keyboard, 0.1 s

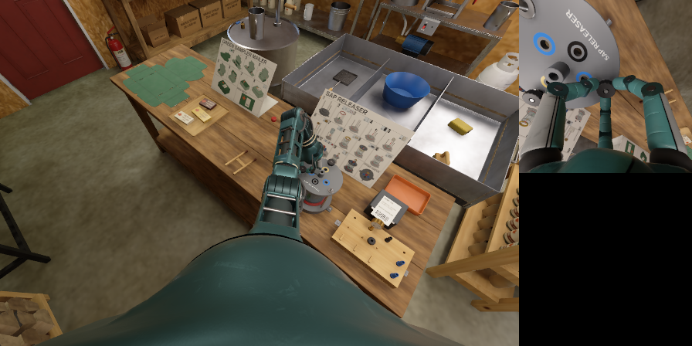R 171 701 470, 0 100 0, -92 0 39, 24, tips 0 -20 151, 19 11 151, -17 10 151. Base. Head 1 57. Camera 900, 0 84 54, 100 0 0

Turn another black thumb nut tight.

-
